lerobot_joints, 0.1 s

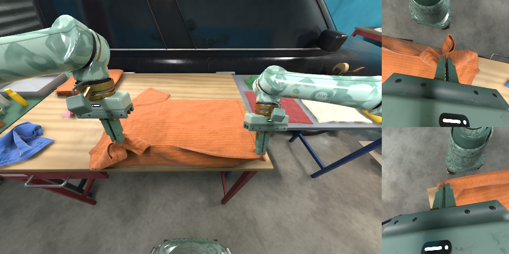R joints 110 45 -105 101 162 -122 97, 414 -227 886, -55 0 -83, 0 100 0, 3. L joints 117 49 -92 117 158 -122 112, 405 200 968, -26 0 -96, 0 100 0, 4. Torso joints 219. Base. Head 0 49. Camera 198 0 1249, 66 0 -75, 0 -100 0
{"right_j1.pos": 109.7, "right_j2.pos": 45.1, "right_j3.pos": -105.0, "right_j4.pos": 101.2, "right_j5.pos": 161.6, "right_j6.pos": -122.0, "right_j7.pos": 97.0, "right_grip.pos": 3, "left_j1.pos": 117.1, "left_j2.pos": 48.8, "left_j3.pos": -92.3, "left_j4.pos": 116.8, "left_j5.pos": 157.8, "left_j6.pos": -121.7, "left_j7.pos": 111.7, "left_grip.pos": 4, "t1.pos": 219.1, "forward.pos": 0.0, "left.pos": 0.0, "turn_left.pos": 0.0, "pan.pos": 0.0, "tilt.pos": 48.7}

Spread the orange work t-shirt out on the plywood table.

{"right_j1.pos": 109.1, "right_j2.pos": 43.4, "right_j3.pos": -105.5, "right_j4.pos": 97.5, "right_j5.pos": 162.8, "right_j6.pos": -123.4, "right_j7.pos": 95.8, "right_grip.pos": 0, "left_j1.pos": 114.1, "left_j2.pos": 46.9, "left_j3.pos": -90.9, "left_j4.pos": 111.6, "left_j5.pos": 156.9, "left_j6.pos": -124.1, "left_j7.pos": 110.0, "left_grip.pos": 5, "t1.pos": 219.5, "forward.pos": 0.2, "left.pos": 0.0, "turn_left.pos": 0.0, "pan.pos": 0.0, "tilt.pos": 48.6}
